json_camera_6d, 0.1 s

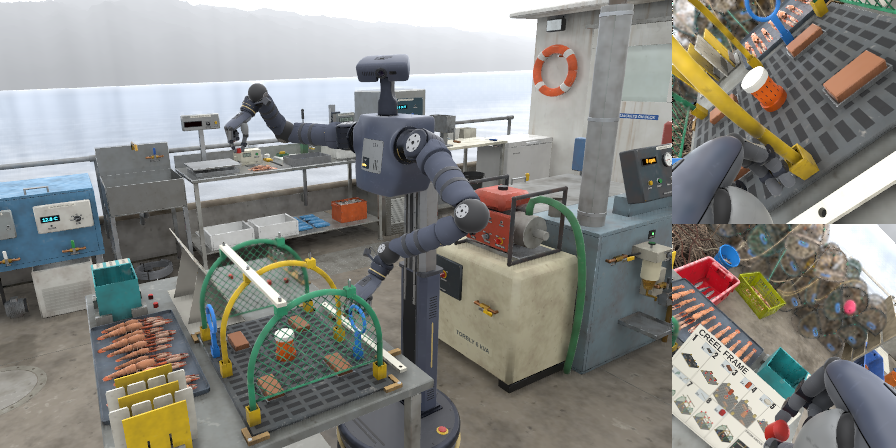R -362 -280 1827, 3 96 29, -81 20 -55, 5, tips 15 33 125, 15 61 125, 7 45 64, -10 42 57, -22 41 52. L 76 291 1575, 4 96 29, 88 -17 45, 38, tips 15 -20 125, 23 -73 125, 6 -73 125, -10 -40 66, -21 -39 60. Base. Camera 829, -3 -96 -29
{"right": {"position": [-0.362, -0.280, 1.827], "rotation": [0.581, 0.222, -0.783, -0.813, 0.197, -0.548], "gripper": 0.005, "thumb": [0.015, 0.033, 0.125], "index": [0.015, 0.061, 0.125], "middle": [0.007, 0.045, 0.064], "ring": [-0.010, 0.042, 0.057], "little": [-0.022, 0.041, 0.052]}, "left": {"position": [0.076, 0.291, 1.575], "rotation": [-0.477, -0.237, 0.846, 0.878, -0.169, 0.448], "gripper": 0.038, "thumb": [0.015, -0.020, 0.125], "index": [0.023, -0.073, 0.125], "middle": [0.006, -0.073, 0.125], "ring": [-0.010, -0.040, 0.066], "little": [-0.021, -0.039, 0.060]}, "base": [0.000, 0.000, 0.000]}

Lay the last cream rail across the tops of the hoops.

{"right": {"position": [-0.362, -0.280, 1.827], "rotation": [0.581, 0.221, -0.783, -0.813, 0.198, -0.547], "gripper": 0.000, "thumb": [0.016, 0.040, 0.123], "index": [0.016, 0.054, 0.123], "middle": [0.007, 0.045, 0.064], "ring": [-0.010, 0.042, 0.057], "little": [-0.021, 0.040, 0.053]}, "left": {"position": [0.075, 0.305, 1.586], "rotation": [-0.478, -0.236, 0.846, 0.878, -0.168, 0.449], "gripper": 0.038, "thumb": [0.015, -0.020, 0.125], "index": [0.023, -0.073, 0.125], "middle": [0.006, -0.073, 0.125], "ring": [-0.010, -0.040, 0.065], "little": [-0.021, -0.039, 0.060]}, "base": [0.000, 0.000, 0.000]}
